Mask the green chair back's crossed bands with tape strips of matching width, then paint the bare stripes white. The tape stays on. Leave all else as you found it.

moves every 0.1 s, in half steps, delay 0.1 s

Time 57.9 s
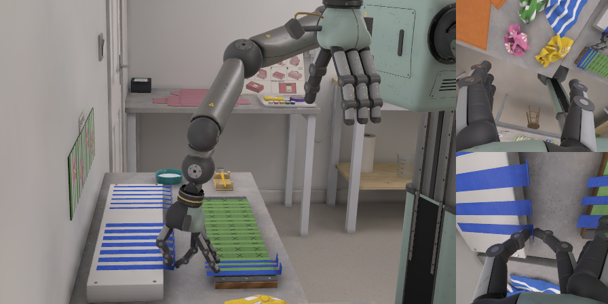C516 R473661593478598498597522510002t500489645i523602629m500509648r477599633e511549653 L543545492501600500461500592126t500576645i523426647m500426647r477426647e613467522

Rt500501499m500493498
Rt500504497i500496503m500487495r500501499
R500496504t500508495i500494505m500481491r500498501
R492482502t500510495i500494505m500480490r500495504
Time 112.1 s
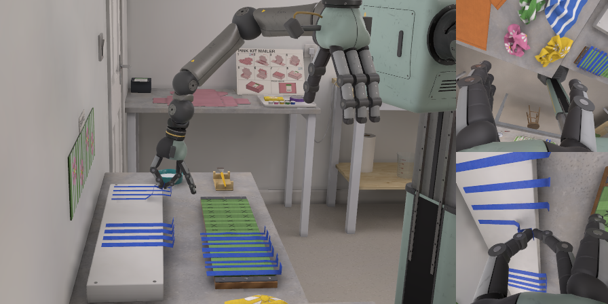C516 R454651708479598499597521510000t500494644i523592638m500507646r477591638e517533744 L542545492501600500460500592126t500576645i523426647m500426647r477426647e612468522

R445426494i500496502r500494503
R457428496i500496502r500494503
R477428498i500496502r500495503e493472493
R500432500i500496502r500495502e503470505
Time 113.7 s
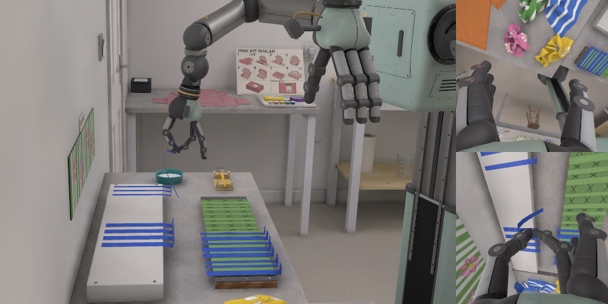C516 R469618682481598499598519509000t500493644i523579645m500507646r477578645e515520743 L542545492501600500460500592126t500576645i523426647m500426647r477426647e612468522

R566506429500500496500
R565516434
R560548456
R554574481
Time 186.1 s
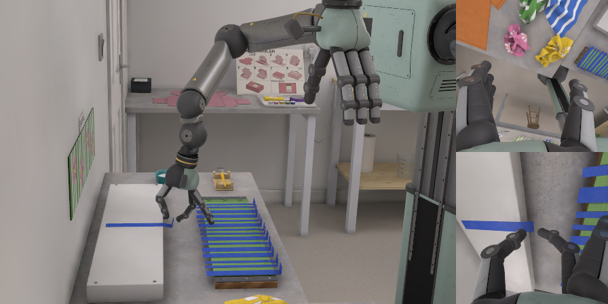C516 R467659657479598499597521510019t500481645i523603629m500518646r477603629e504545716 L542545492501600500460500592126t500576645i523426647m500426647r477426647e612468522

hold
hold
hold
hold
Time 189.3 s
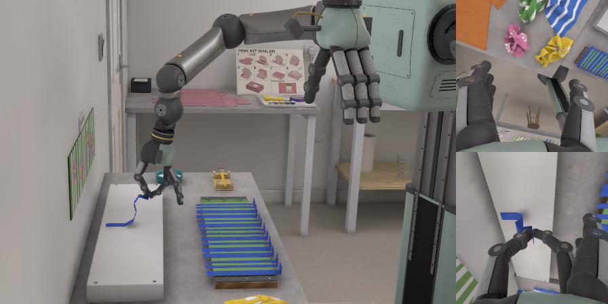C516 R449640656479598498597521510000t500494644i523586641m500507646r477584642e502536713 L542545492501600500461500592126t500576645i523426647m500426647r477426647e613468522

R496432500
R507432503
R515436505
R530450510
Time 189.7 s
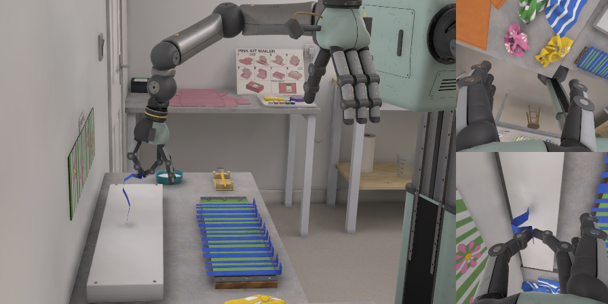C516 R446626656479598498597522510000t500494644i523584643m500507645r477579645e501529714 L542545492501600500461500592126t500576645i523426647m500426647r477426647e613468522

R543470520
R548484551
R543492581501500497500
R542498599
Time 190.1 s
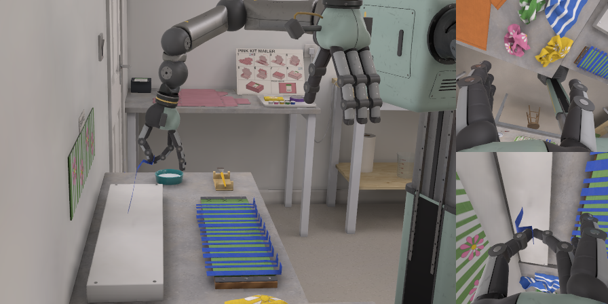C516 R454618661478598498597522510000t500494644i523583643m500507645r477579645e504525724 L542545492501600500461500592126t500576645i523426647m500426647r477426647e613468522

R541500601
R542500603501500497500
R542498599
R543498600501500497500
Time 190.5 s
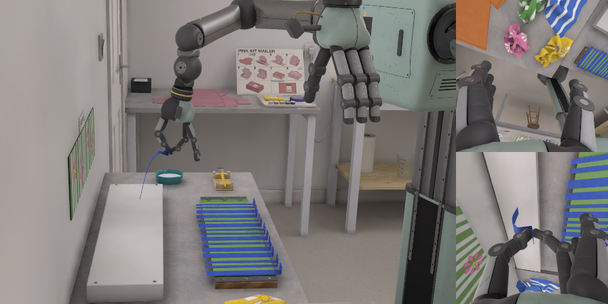C516 R463618683480598499597520510000t500494644i523583643m500507645r477579645e515526743 L542545493501600500460500592126t500576645i523426647m500426647r477426647e613468522

R541498597501500497500
R541498597501500497500
R542500599501500497500
R544508595501500497500
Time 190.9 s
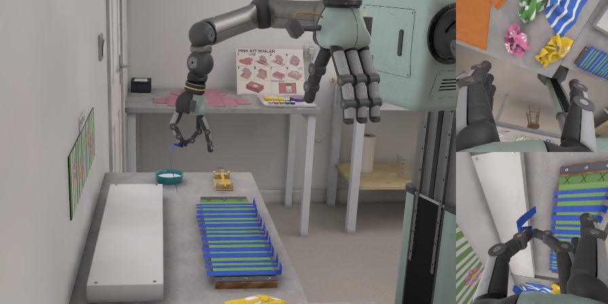C516 R472617705482598499598518510000t500494644i523583643m500507645r477579645e531526759 L542545492501600500460500592126t500576645i523426647m500426647r477426647e612468522

R546520587
R547550561
R548576529
R567572513501500497500
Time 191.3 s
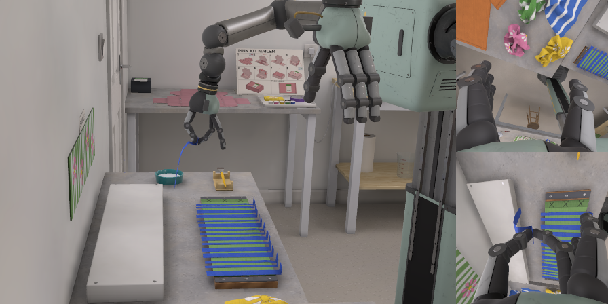C516 R481623723483599499598517510000t500494644i523583643m500507645r477579645e546528769 L542545493501600500461500592126t500576645i523426647m500426647r477426647e612468522

R585550509
R600538509500500496500e548504520 Le494500501
R601534508500500493500e545508517
R594544508499500491500e527502509
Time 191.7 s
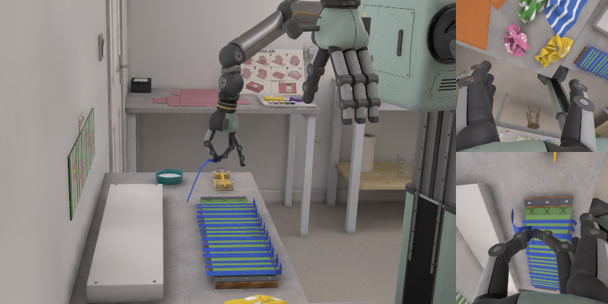C516 R498636726486599500598514510000t500494644i523583643m500507645r477579645e554528773 L542545492501600500461500592126t500576645i523426647m500426647r477426647e612468522

R585560509500500488500e504500500
R570576506502500487500
R554582504501500490500
R540574504500500493500
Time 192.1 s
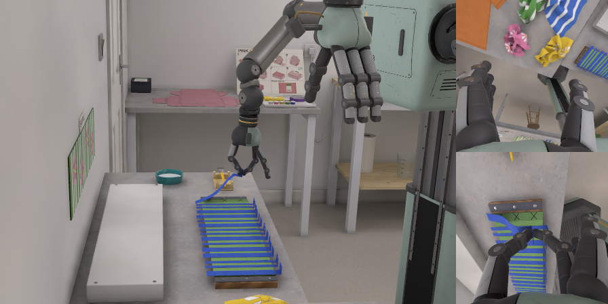C516 R517649727494600500599506510000t500494644i523583643m500507645r477579645e556529773 L543545493501600500460500592126t500576645i523426647m500426647r477426647e612468522

R528562504501500494500
R518550503501500494500
R510538501500500493500
R504518500
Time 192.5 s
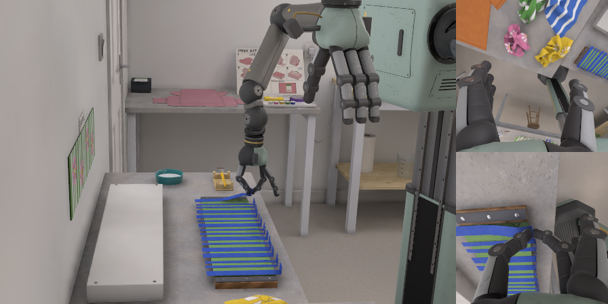C516 R523664728499600501599501510000t500494644i523583643m500507645r477579645e546532769 L542545492501600500461500592126t500576645i523426647m500426647r477426647e612468522

hold
R503498501
hold
hold
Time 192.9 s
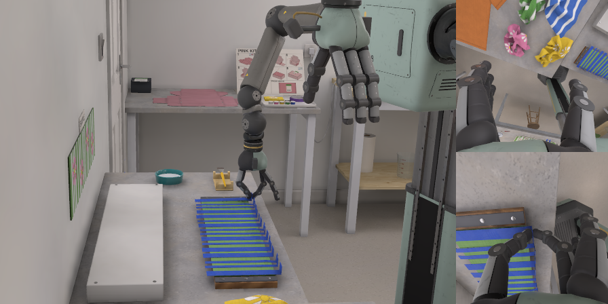C516 R523667728501600501599499510000t500493644i523583643m500507645r477579645e544533768 L542545492501600500461500592126t500576645i523426647m500426647r477426647e612468522

hold
hold
Rt500505498m500491496
R503500501t500499500m500499500
Rm500501500
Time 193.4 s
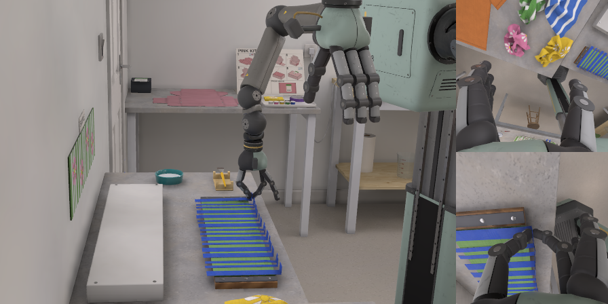C516 R523666728501600501599499510000t500493644i523583643m500507646r477579645e544533768 L542545492501600500460500592126t500576645i523426647m500426647r477426647e612468522

hold
Rt500499499m500501499
R500502500t500499500
R500504500t500495500i500501499m500505500r500502499
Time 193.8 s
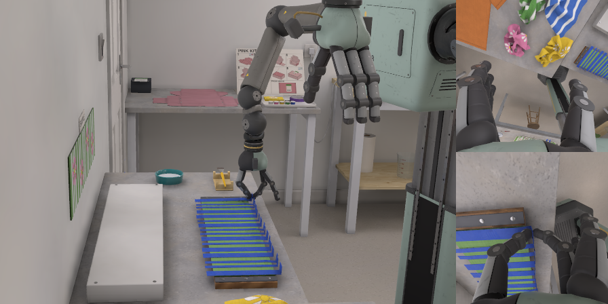C516 R523667728501600501599499510000t500491644i523583643m500508646r477579645e544533767 L542545492501600500461500592126t500576645i523426647m500426647r477426647e612468522

R500504500t500490501i500510494m500508501r500512493
Rt500489501i500512492r500514492
R498498501t500487502i500511492r500513491
R498482501500500496500t500488502r500512491
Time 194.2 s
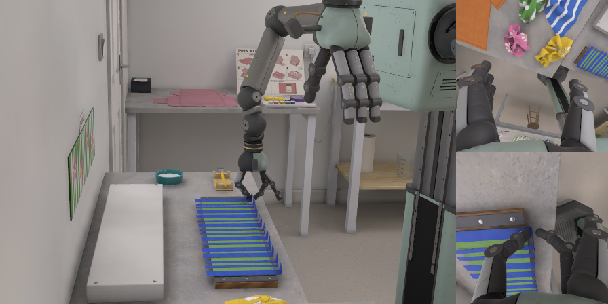C516 R523667728501600501599499510009t500488643i523592638m500515646r477588640e543533767 L542545492501600500461500592126t500576645i523426647m500426647r477426647e612468522

R498464501502500487500t500490502i500506496m500501500r500510492
R487460498502500480500t500499501
R475468497503500475500t500503500r500504497
R462488495504500472500i500507494e440520460
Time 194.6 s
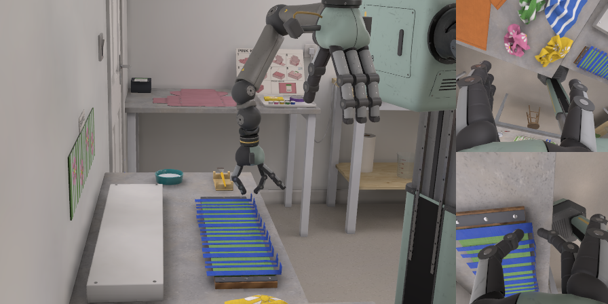C516 R522662728509600501599491510022t500477645i523596635m500517647r477601631e543532767 L542545493501600500461500592126t500576645i523426647m500426647r477426647e612468522

R456510494503500475500
R465530493501500483500t500502500
R466536495
R450526495
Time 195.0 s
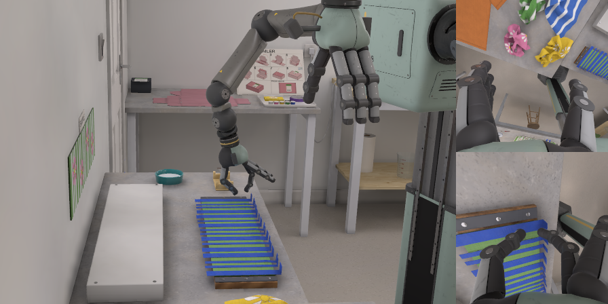C516 R514663727526596503596474510019t500480645i523602630m500517647r477603629e531537758 L542545492501600500461500592126t500576645i523426647m500426647r477426647e612468522

R429506495501500502500
R415500491t500497501
R409498490t500496501
R415484491500500507500t500495502
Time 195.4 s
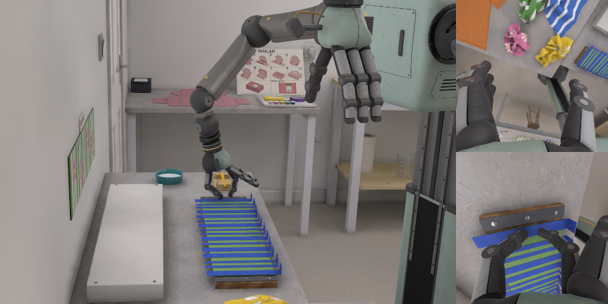C516 R500666726527596503596473509015t500484644i523603629m500517647r477603629e522541750 L543545493500600500460500592126t500576645i523426647m500426647r477426647e612468522

R422468492498500513500t500495502
R446460496499500514500t500498501
R467464497499500514500t500501500
R486478499
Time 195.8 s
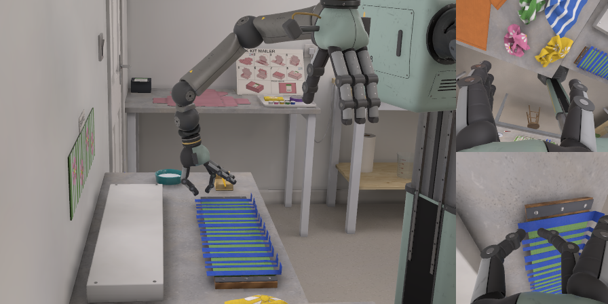C516 R483661724520598502597480510019t500480646i523603629m500517647r477603629e519540746 L542545492501600500461500592126t500576645i523426647m500426647r477426647e612468522

hold
hold
hold
R503498501
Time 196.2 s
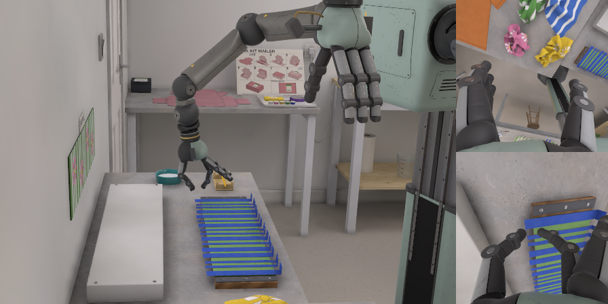C516 R481659724517599502598483510018t500481645i523603629m500517647r477603629e519539747 L542545492501600500460500592126t500576645i523426647m500426647r477426647e612468522

hold
R504496500
R504496500
hold
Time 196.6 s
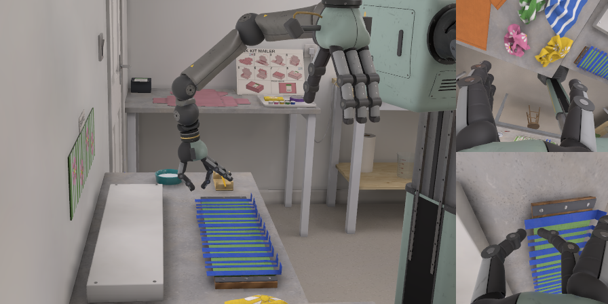C516 R481659724517599502598483509018t500481645i523603629m500517647r477603629e520538747 L542545493501600500461500592126t500576645i523426647m500426647r477426647e612468522

hold
Rt500499500m500501500
Rt500492503m500508503
Rt500477505m500527505
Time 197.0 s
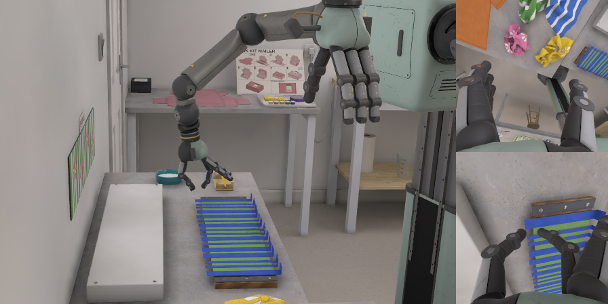C516 R481658724517599502598483509018t500481645i523603629m500517647r477603629e520538747 L542545492501600500460500592126t500576645i523426647m500426647r477426647e612468522

Rt500456503m500544503
Rt500455498m500547497
Rt500463495
Rt500477494m500516495
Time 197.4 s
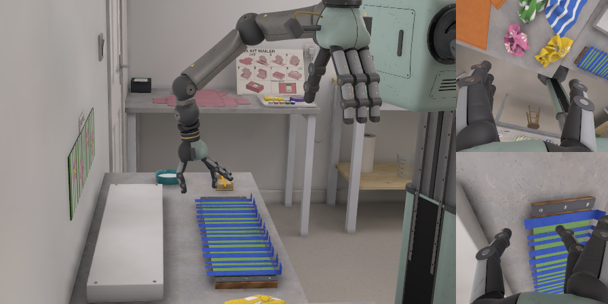C516 R481658724517599502598483509094t500446651i523603629m500558651r477603629e520538747 L542545492501600500461500592126t500576645i523426647m500426647r477426647e612468522

hold
Rt500495498
R504498502t500500499m500499500
R510498520501500502500t500504499m500495500
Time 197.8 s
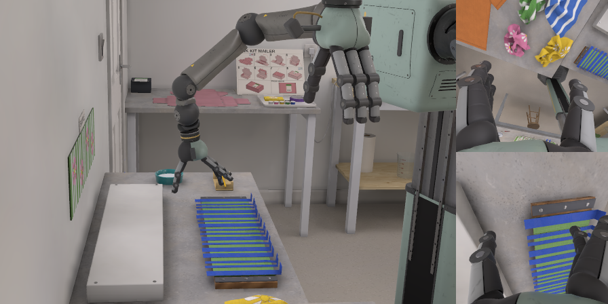C516 R481658724517599502598483509126t500425645i523603629m500573647r477603629e520538747 L542545492501600500460500592126t500576645i523426647m500426647r477426647e612468522

R516496542500500504500t500508499m500492500
R527494570499500506500t500509500m500490500
R534494594499500506500t500510500m500490500
R538494603499500506500t500509500m500489500
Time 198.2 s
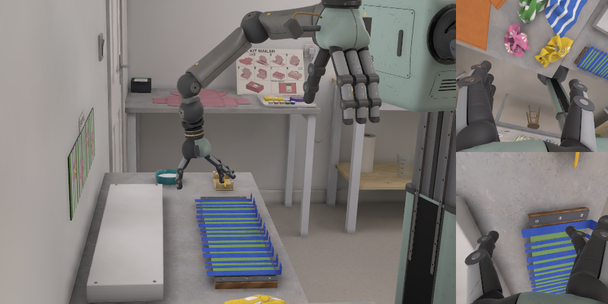C516 R484658733514599502598486510114t500433645i523603629m500565647r477603629e525537753 L542545492501600500461500592126t500576645i523426647m500426647r477426647e612468522

R537492606500498507500t500507500m500489500
R534492601t500506500m500489500
R536492600501500506500t500506499m500489499
R538492603500500507500t500507500m500489495
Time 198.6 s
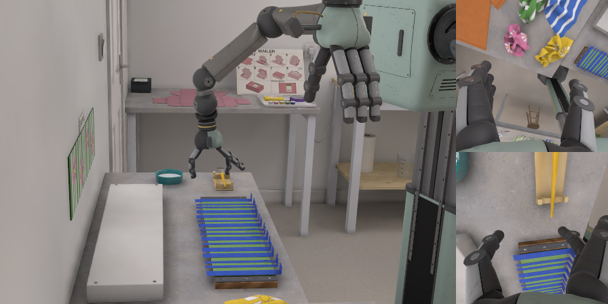C516 R491657755510599502599489511092t500442645i523603629m500551647r477603629e537533764 L542545493501600500460500592126t500576645i523426647m500426647r477426647e612468522

R535496598500500507500t500508499m500489490
R532510591t500509500m500489487
R528524572500500504500t500509497m500490489
R516534542t500509494m500490493
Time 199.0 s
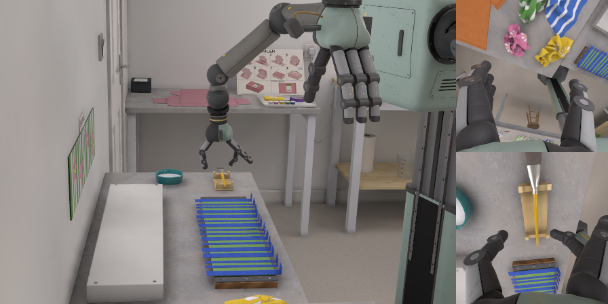C516 R498657777506600502599494510069t500450645i523603629m500536637r477603629e546531769 L542545493501600500460500592126t500576645i523426647m500426647r477426647e612468522

R508536516t500509491m500490497
R502522499t500509488m500490499
Rt500510489m500495500
R503498498t500510493m500495500
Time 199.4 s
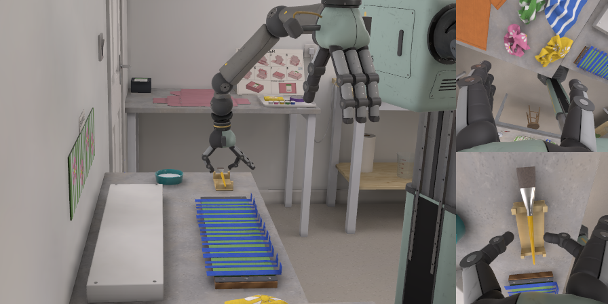C516 R500664783505600502599495511044t500462636i523603629m500524631r477603629e544533768 L542545493501600500460500592126t500576645i523426647m500426647r477426647e612468522

Rt500508497
Rt500507499m500497500
Rt500506500
Rt500506500
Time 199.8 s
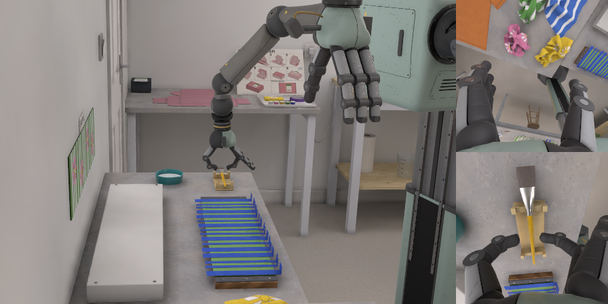C516 R500664783505600502599495510029t500472629i523603629m500519631r477603629e544533768 L542545493501600500460500592126t500576645i523426647m500426647r477426647e612468522

hold
Rt500504500
Rt500501499i500499501m500495498
Rt500499500i500500499m500501500
